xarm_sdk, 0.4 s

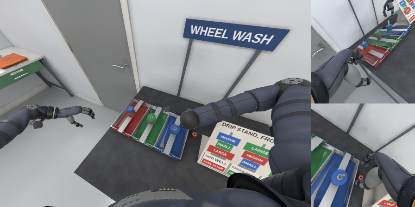R 415 -227 172, 2 -2 -100, 77 -64 3, 55, tips 15 12 125, 24 82 125, 6 82 126, -10 40 66, -21 39 60. L 504 343 166, -10 -34 -93, -50 83 -25, 60, tips 15 -9 124, 21 -84 125, 4 -84 125, -13 -84 122, -27 -86 109. Base. Head -8 50. Camera 127 -10 715, 64 -9 -77, -14 -99 0
right.set_servo_cartesian([415.0, -227.2, 171.7, 178.2, 0.1, 50.1])
right.set_gripper_position(488)
right.move_thumb(14.8, 12.2, 124.5)
right.move_index(23.9, 82.1, 125.5)
right.move_middle(5.9, 82.4, 125.7)
right.move_ring(-9.9, 40.1, 65.8)
right.move_little(-21.2, 38.8, 59.7)
left.set_servo_cartesian([503.7, 342.8, 166.4, -165.1, -14.9, -152.6])
left.set_gripper_position(532)
left.move_thumb(14.6, -9.0, 124.0)
left.move_index(21.3, -84.2, 125.0)
left.move_middle(4.3, -84.0, 125.2)
left.move_ring(-12.7, -84.5, 121.7)
left.move_little(-27.1, -86.4, 108.7)
base.move(0.0, 0.0, 0.0)
head.move(-7.9, 50.0)

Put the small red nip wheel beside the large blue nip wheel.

right.set_servo_cartesian([406.8, -269.0, 159.3, 176.5, 4.8, 53.7])
right.set_gripper_position(454)
right.move_thumb(14.8, 13.5, 124.5)
right.move_index(23.9, 80.4, 125.5)
right.move_middle(5.9, 80.6, 125.7)
right.move_ring(-9.9, 40.6, 66.2)
right.move_little(-21.2, 39.8, 59.7)
left.set_servo_cartesian([503.7, 342.5, 166.5, -165.1, -14.9, -152.6])
left.set_gripper_position(528)
left.move_thumb(14.6, -9.1, 124.0)
left.move_index(21.3, -84.3, 124.9)
left.move_middle(4.4, -84.1, 125.2)
left.move_ring(-12.6, -83.8, 121.7)
left.move_little(-27.1, -85.6, 109.3)
base.move(0.2, 0.0, 0.0)
